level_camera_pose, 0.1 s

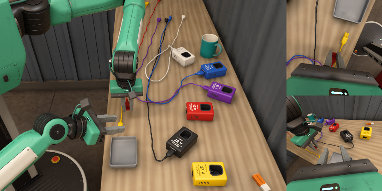R -82 643 574, 75 45 48, 53 1 -85, 40. L -60 738 740, 0 100 1, -100 0 -9, 15. Camera 795, 0 68 74, 100 0 0
R479661393575545548553501415040 L485685435500600501400500491015

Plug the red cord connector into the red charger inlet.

R480661393 L487684434500600503403501475000
